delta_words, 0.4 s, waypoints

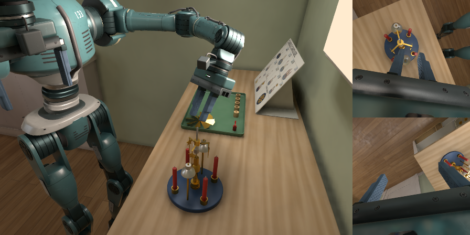R -266 194 415, 0 100 0, 56 0 83, 110. L 58 344 566, -36 89 -29, -62 0 79, 29. Base. Camera 598, -1 53 85, 100 1 0

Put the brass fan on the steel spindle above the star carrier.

R right 0 L right 18 down 64 away 131 cw 13 B500500500
